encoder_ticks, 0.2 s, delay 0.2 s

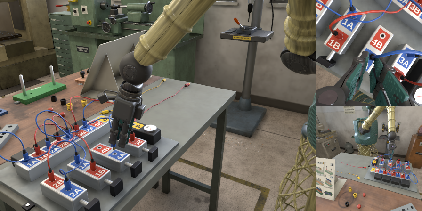R joints 138 -11 -31 114 47 -25 -2, 686 -449 116, 16 -21 -96, -81 -59 0, 14. Torso joints 635. Camera 1036 171 548, -57 -71 -42, -77 63 -1
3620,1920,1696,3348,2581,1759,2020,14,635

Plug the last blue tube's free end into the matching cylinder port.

3610,1928,1706,3349,2586,1776,2017,0,635
